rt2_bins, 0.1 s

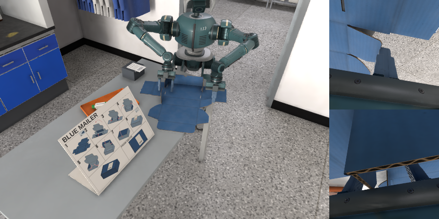R 520 -126 18, 49 2 -87, -3 100 0, 70. L 595 184 37, 21 2 -98, -2 100 1, 0. Base. Camera 1785 124 964, -74 -15 -66, -20 98 0

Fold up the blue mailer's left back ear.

0 128 128 128 128 128 128 92 128 121 134 128 128 128 255 128 128 128
